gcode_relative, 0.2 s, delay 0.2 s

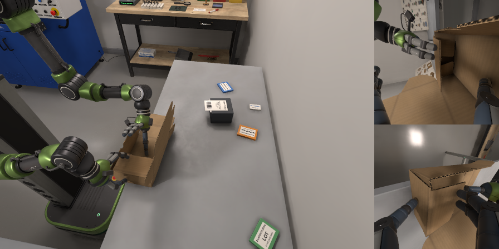R 495 -97 74, 30 59 -75, -17 81 56, 75, tips 0 -46 145, 12 46 147, -12 45 147. L 527 -4 100, 9 -97 -24, 16 25 -96, 126, tips 0 90 138, 12 -101 129, -12 -101 129. Base. Camera 803 -412 753, -11 65 -75, 99 17 0

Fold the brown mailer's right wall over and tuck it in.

T1 G91 G1 X-0.1 Y0.5 Z-0.5 A-1.8 B0.0 C-0.8 S73.3
T1 M100 (index) 0.0 -1.0 -0.5
T2 G91 G1 X-0.1 Y0.4 Z0.1
